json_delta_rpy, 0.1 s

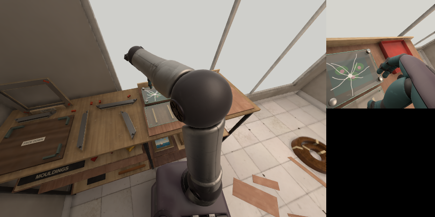R 558 174 204, 0 0 -100, 80 -61 0, 57, tips 15 9 125, 24 82 126, 6 82 126, -10 40 66, -21 39 60. Base. Camera 18 151 614, 64 -3 -77, -5 -100 0

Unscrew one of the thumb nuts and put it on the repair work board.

{"arm": {"position": {"x": 0.2, "y": 6.8, "z": 3.4}, "rotation": {"roll": 0.0, "pitch": 0.0, "yaw": -2.5}, "grip": 0.48, "index": {"index_x": 0.0, "index_y": -1.9, "index_z": 0.0}, "middle": {"middle_x": 0.0, "middle_y": -1.6, "middle_z": 0.0}}}
